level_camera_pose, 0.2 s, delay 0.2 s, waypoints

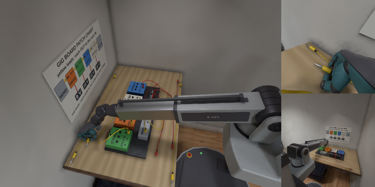R -327 893 465, 0 94 -34, -100 0 -2, 10, tips 17 27 104, 18 68 106, 7 36 86, -9 31 78, -18 32 70. Base. Camera 902, -1 72 69, 100 1 0
R418723366500594466400500498010t500500500i500500500m500500500r500500500l500500500 B500500500

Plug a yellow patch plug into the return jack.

R418725366500594466400499498009t500502500i500498500l500500501
